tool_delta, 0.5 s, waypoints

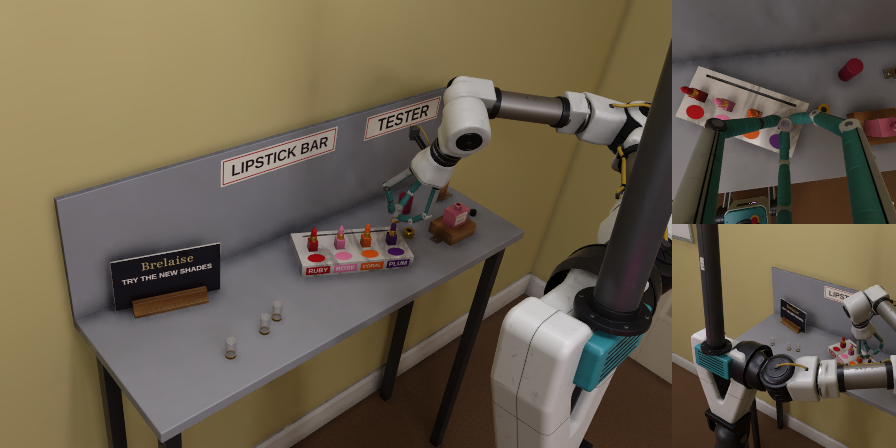R 218 739 1154, -25 90 37, 97 21 13, 14, tips 0 -11 198, 13 8 199, -12 8 198. Base. Camera 858, 6 56 82, 99 -11 0

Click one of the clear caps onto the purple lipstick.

R489504525501501500511t500524489i467479483m530481485 B500500500
